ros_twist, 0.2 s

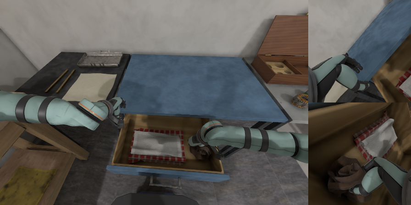R 412 -208 692, 19 -50 -85, 13 87 -48, 15, tips 13 10 104, 20 37 104, 4 38 105. L 486 162 862, 17 -2 -99, -98 12 -17, 35, tips 13 -16 104, 18 -63 105, 3 -64 105. Base. Head 2 38. Camera 190 3 1286, 64 3 -77, 3 -100 -1

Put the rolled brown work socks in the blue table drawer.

right_twist: {linear: {x: 0.000, y: 0.004, z: -0.001}, angular: {x: -0.03, y: -0.01, z: 0.01}}
right_gripper: {position: 0.011}
right_thumb: {thumb_x: -0.005, thumb_y: -0.056, thumb_z: 0.016}
right_index: {index_x: 0.009, index_y: 0.100, index_z: 0.030}
right_middle: {middle_x: -0.002, middle_y: 0.103, middle_z: 0.017}
left_twist: {linear: {x: 0.000, y: 0.000, z: 0.000}, angular: {x: 0.00, y: 0.00, z: 0.00}}
left_gripper: {position: 0.035}
left_thumb: {thumb_x: 0.000, thumb_y: 0.000, thumb_z: 0.000}
left_index: {index_x: 0.000, index_y: 0.000, index_z: 0.000}
left_middle: {middle_x: 0.000, middle_y: 0.000, middle_z: 0.000}
cmd_vel: {linear: {x: 0.000, y: 0.000}, angular: {z: 0.00}}
head: {pan: 0.00, tilt: 0.00}
